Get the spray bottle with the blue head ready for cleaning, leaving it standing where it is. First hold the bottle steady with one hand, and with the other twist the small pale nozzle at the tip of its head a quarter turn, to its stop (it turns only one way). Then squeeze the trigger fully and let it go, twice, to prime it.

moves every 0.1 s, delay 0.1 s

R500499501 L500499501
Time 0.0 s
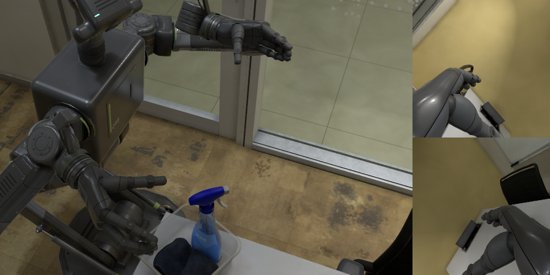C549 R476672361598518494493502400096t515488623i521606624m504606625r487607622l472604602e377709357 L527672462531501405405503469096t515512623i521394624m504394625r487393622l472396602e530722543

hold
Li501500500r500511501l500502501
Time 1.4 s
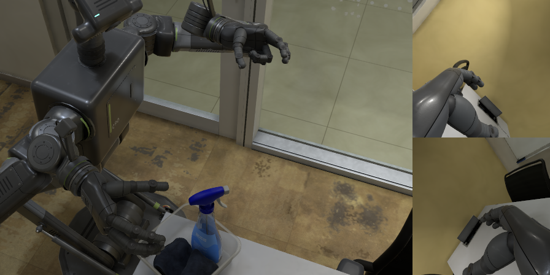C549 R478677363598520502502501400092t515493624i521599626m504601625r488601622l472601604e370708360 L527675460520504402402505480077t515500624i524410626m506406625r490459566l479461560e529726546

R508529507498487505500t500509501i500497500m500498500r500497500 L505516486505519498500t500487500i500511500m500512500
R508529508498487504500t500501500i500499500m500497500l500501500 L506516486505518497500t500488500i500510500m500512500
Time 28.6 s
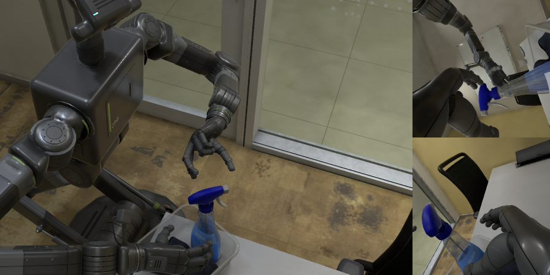C549 R486748392539553576589500454085t515497625i521596626m505597625r488598621l472597606e370709360 L500739435534514407590524536084t515503624i524404625m506403625r490460566l478461560e508766559

hold
hold
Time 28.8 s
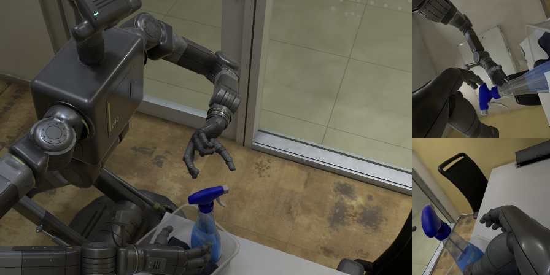C549 R486747392539553576589500454085t515497625i521596626m505597625r488598621l473596607e369709361 L500739435534514407590524536084t515503624i524404625m506403625r490460566l478461560e508766559

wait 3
L501500500
hold
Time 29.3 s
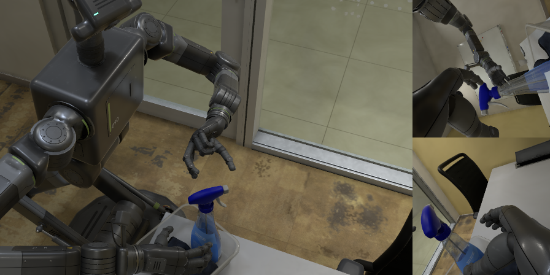C549 R486747392539553576589500454085t515497625i521596626m505597625r488598621l473596607e369709361 L500739435534514407590524536084t515503624i524404625m506403625r490460566l478461560e508766559

R501500501
L500499501
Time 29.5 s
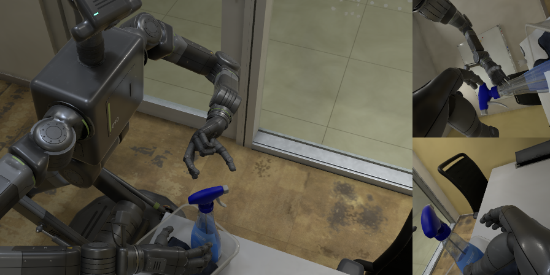C549 R486747392539553576589500454085t515497625i521596626m505597625r488598621l473596607e369709361 L501739435534514407590524536084t515503624i524404625m506403625r490460566l478461560e508766559

hold
hold
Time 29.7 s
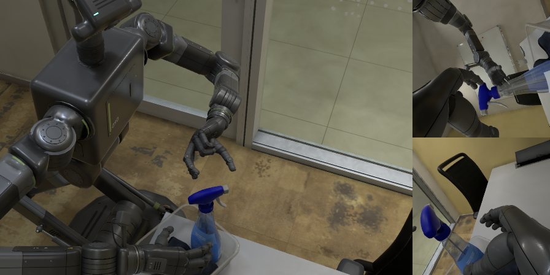C549 R487747392539553576589500454085t515497625i521596626m505597625r488598621l473596607e369709360 L501739435534514407590524536084t515503624i524404625m506403625r490460566l478461560e508766559

hold
hold
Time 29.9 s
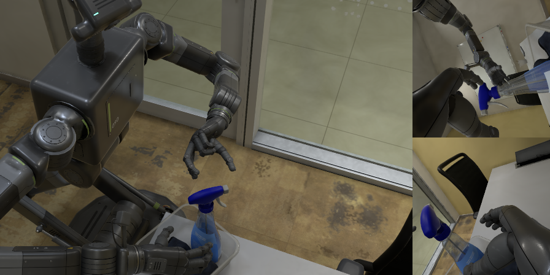C549 R487747392539553576589500454085t515497625i521596626m505597625r488598621l473596607e369709360 L501739435534514407590524536084t515503624i524404625m506403625r490460566l478461560e508766559

hold
hold
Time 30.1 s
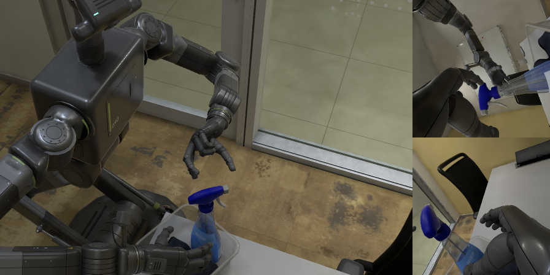C549 R487747392539553576589500454085t515497625i521596626m505597625r488598621l473596607e369709360 L501739435534514407590524536084t515503624i524404625m506403625r490460566l478461560e508766559

hold
hold
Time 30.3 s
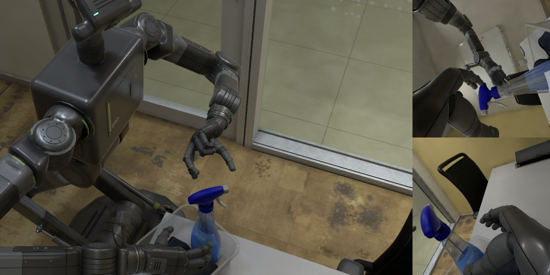C549 R487747392539553576589500454085t515497625i521596626m505597625r488598621l473596607e369709360 L501739435534514407590524536084t515503624i524404625m506403625r490460566l478461560e508766559

done
